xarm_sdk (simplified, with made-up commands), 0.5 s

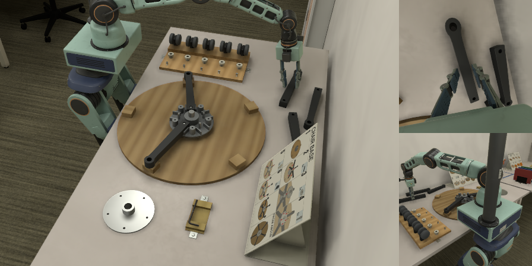R 757 161 31, 20 -4 -98, 96 -17 21, 40. Base. Camera 727 -1314 1116, -17 69 -70, 97 25 1
arm.set_servo_cartesian([757.1, 161.2, 31.4, 167.9, 0.4, 80.0])
arm.set_gripper_position(248)
base.move(0.0, 0.0, 0.0)

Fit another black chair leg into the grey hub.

arm.set_servo_cartesian([758.0, 161.1, 15.6, 167.9, 0.4, 80.0])
base.move(0.0, -0.1, 0.0)
